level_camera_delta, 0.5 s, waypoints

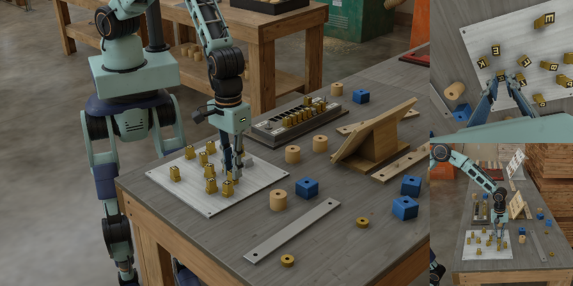R -1 663 1100, 0 100 0, -64 0 77, 19. Base. Camera 704, -3 47 88, 100 7 0

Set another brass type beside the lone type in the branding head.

R507447509500500500492 B500500500
